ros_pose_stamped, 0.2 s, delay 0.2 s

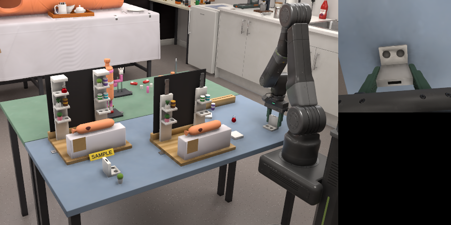R 359 -171 792, 0 0 -100, 100 6 0, 57. Base. Camera -827 1280 1607, 76 -52 -40, -55 -83 3
pose: {position: {x: 0.3595, y: -0.1706, z: 0.7920}, orientation: {x: -0.685, y: -0.729, z: 0.002, w: 0.001}}
gripper: {position: 0.0573}
base: {forward: 0.0000, left: 0.0000, turn_left: 0.000}

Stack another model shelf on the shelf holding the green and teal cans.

pose: {position: {x: 0.3621, y: -0.1561, z: 0.8374}, orientation: {x: -0.662, y: -0.749, z: -0.001, w: -0.002}}
gripper: {position: 0.0493}
base: {forward: -0.0001, left: -0.0002, turn_left: 0.000}
